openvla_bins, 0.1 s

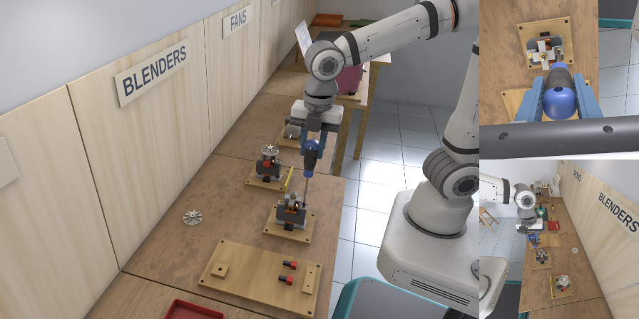R 177 -20 844, 0 84 55, 93 20 -31, 31. Camera 695, 0 -84 -55

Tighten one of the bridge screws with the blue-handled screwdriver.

128 128 128 128 128 128 50
